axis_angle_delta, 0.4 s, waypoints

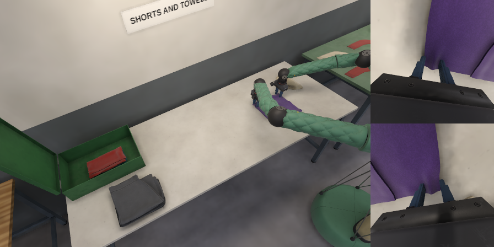R 932 113 16, 0 0 -100, 100 -1 0, 36. L 936 340 16, 0 0 -100, -100 1 0, 34. Base. Camera -44 1312 1317, 63 -21 -75, -44 -89 -11

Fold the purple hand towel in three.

right position: -0.5 0.0 -0.3; rotation: 0.79 -0.61 -0.12 0.1; gripper: 1.9
left position: -0.5 0.0 -0.4; rotation: 0.36 0.93 -0.08 0.3; gripper: 2.2
base: 0.0 0.0 0.0
